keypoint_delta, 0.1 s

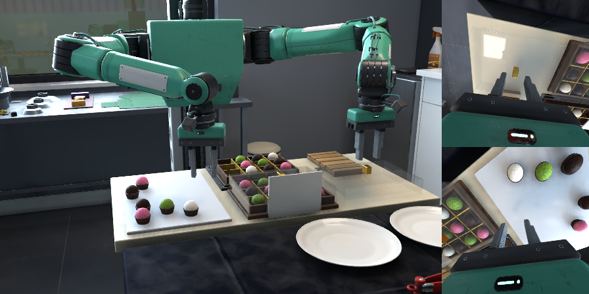R -50 368 1059, 1 100 0, -100 1 10, 39. L 377 351 1124, 0 100 0, -97 -1 -25, 40. Base. Camera 1205, -1 28 96, 100 2 0

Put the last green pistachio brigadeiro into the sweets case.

R466503467500499498500499498 L500500500 B500500500
